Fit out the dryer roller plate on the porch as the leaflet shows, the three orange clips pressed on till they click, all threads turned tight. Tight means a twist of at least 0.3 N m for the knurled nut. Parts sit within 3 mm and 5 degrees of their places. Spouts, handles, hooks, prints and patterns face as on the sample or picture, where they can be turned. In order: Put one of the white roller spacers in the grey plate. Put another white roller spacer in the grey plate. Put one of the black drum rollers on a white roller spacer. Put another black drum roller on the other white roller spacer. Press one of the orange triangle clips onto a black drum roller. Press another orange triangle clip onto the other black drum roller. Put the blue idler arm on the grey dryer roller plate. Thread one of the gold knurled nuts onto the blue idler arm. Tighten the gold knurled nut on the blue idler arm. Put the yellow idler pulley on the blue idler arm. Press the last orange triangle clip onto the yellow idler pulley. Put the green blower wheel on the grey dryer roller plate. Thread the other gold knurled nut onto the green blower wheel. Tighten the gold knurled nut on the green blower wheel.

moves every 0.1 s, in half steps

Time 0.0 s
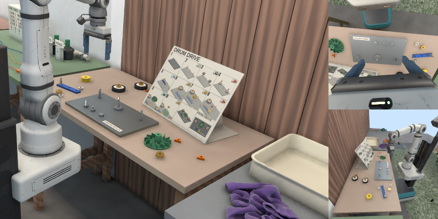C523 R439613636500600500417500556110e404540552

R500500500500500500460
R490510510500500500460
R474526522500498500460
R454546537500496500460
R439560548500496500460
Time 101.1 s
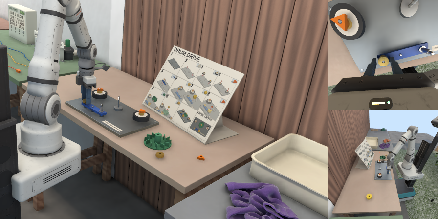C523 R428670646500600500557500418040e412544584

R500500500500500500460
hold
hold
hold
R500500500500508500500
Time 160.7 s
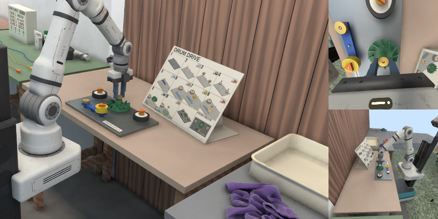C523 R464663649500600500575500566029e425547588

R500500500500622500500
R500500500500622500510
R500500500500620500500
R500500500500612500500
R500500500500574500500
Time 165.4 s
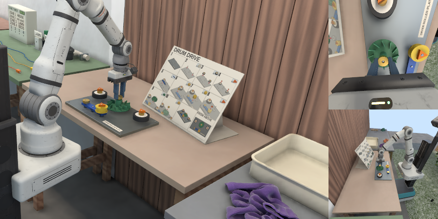C523 R464663649500600500430500428027e425547588

R500500500501620498500
R500500500501620498500
R500500500501620498500
R500500500501620498500
R500500500501620498500
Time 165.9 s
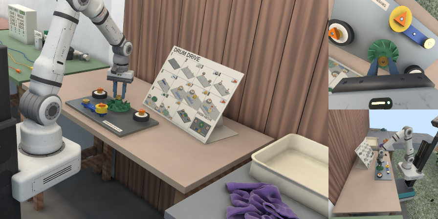C523 R464663649499600500403500524027e426547588

R500500500501620498500
R500500500501620498500
R500500500501620498500
R500500500501620498500
R500500500501620498500
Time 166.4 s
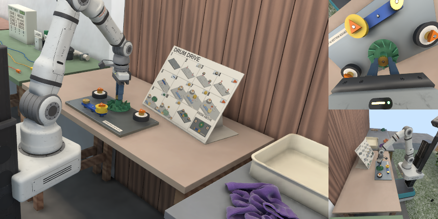C523 R464663649499600500472500596027e426547588

R500500500501620498500
R500500500500620500500
R499500502500620500500
R499500502498620499500
R499500502500620500500
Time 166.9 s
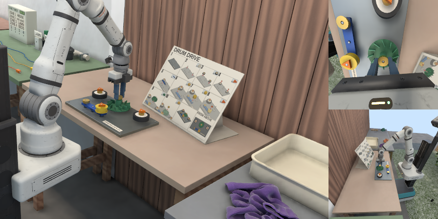C523 R464663648500600500568500573027e426547588

R499500502500620500500
R499500502500622500512
R499500502500620500500
R499500502500612500500
R500500500500574500500
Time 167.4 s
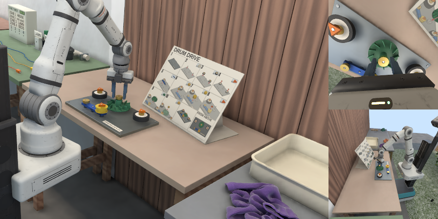C523 R464663649500600500599500488039e425547588

R501498498500532500500
hold
hold
R500500500
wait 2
R500500500500454500500
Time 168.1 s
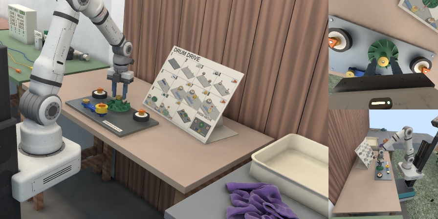C523 R464663649500600500594500466039e426547588

R500500500500408500500
R500500500500382500500
R500500500500380500500
R500500500500380500500
R500500500500380500500
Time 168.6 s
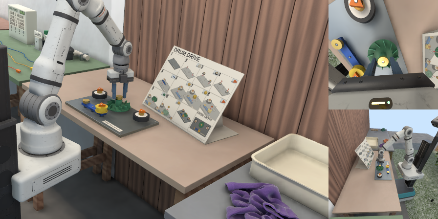C523 R464663649500600500584500554039e426547588

R500500500500380500500
R500498500500380500500
R500498500500380500500
R500500500500380500500
R500500500500380500500
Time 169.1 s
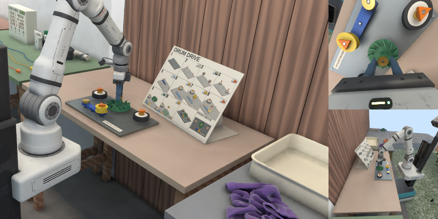C523 R464663649500600500496500600039e425547588

R498500499498380499500
R498500499498380499500
R500500500500380500500
R502500501500380500500
R500498500500380500500
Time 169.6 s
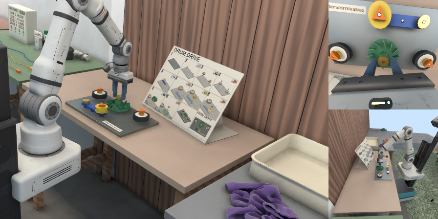C523 R464663649500600500411500547039e425547588

R498500499498380499500
R500500500498380499500
R500500500500380500500
R500498500499380502500
R501500498500380500500
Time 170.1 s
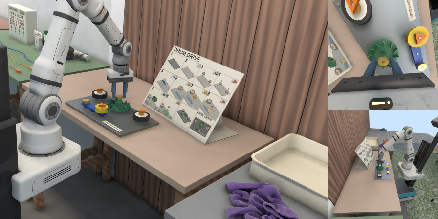C523 R464663649500600500415500447039e425547588

R500500500500380500500
R500500500500380500500
R500498500498380499500
R500500500498380499500
R500500500500380500500
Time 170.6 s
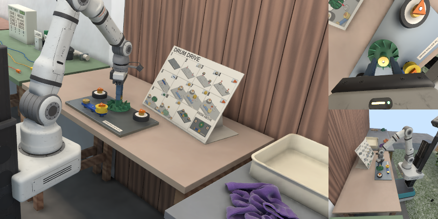C523 R464663649500600500503500400039e425547588

R500500500500380500500
R500500500500388500500
R500500500500428500500
R500500500500470500500
hold
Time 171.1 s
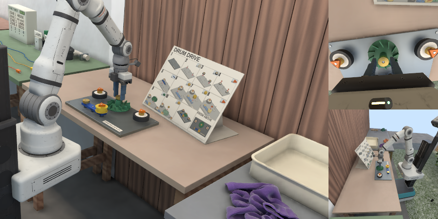C523 R464663649500600500569500428039e425547588

R498498499500500500461
hold
hold
hold
hold
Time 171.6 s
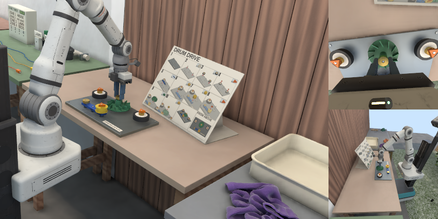C523 R464663648500600500570500429028e425547588

hold
R500500500500508500500
R500500500500544500500
R500500500500586500500
R500500500500610500500
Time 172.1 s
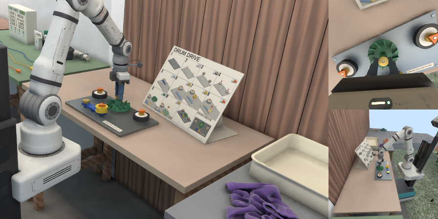C523 R464663648500600500538500407028e425547588

R500500500500616500500
R500500500500616500500
R500500500500616500500
R500500500501616498500
R500500500501616498500
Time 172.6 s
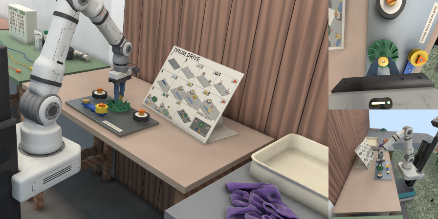C523 R464663649500600500450500413028e425547588

R500500500501616498500
R500500500501616498500
R500500500501616498500
R500500500501616498500
R500500500501616498500
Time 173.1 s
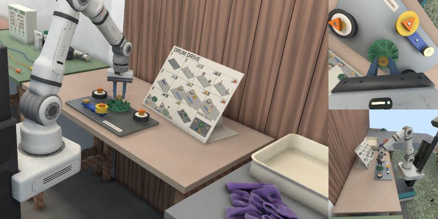C523 R464663649500600500400500496028e425547588

R500500500500616500500
R500500500500616500500
R500500500500616500500
R500500500501616498500
R500500500501616498500
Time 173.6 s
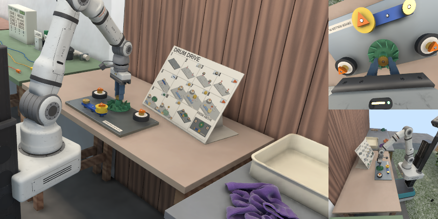C523 R464663649500600500451500587028e425547588

R500500500500614500500
R500500500502616501500
R500500500502616501500
R500500500500616500500
R500500500501616498500
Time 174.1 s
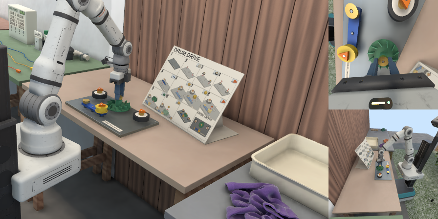C523 R464663648500600500546500589029e426547588

R499500502501618498500
R499500502500622500500
R500500500500614500500
R501500498500574500500
R501500498501536498500
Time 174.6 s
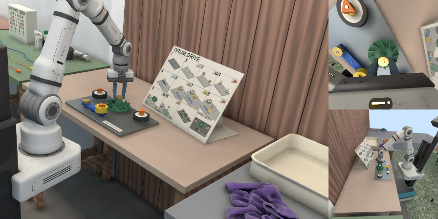C523 R464663649500600500595500530029e425547588

hold
R500500500
R500500500500506500500
R500500500500506500515
hold
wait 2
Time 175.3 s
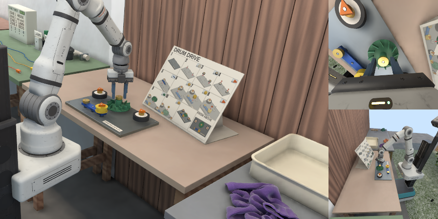C523 R464663649500600500597500526044e425547588

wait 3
R500500500
hold
hold
R498474499
R498448499
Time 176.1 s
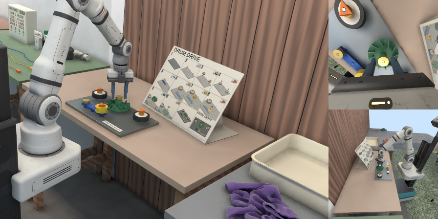C523 R464663649500600500597500525044e425547587

R495418493
R492404491
R489396488
R487400487
R489418488
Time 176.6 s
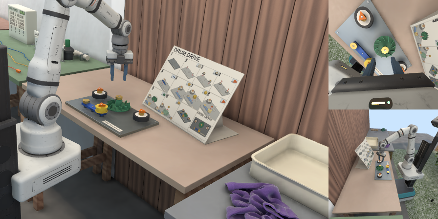C523 R462639646500600500597500525044e417542575

R490438490
R494466495
hold
hold
hold
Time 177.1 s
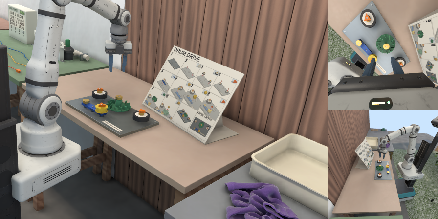C523 R461631645500600500597500525044e415541571

hold
hold
hold
hold
hold
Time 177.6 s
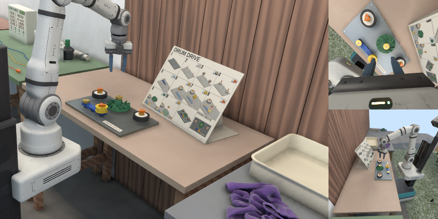C523 R461631645500600500597500525044e415541571

hold
hold
hold
hold
hold
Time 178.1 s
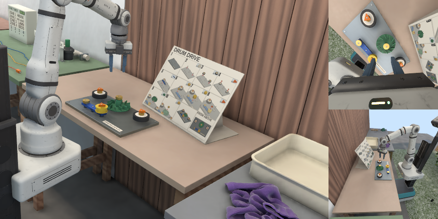C523 R461631645500600500597500525044e415541571

done
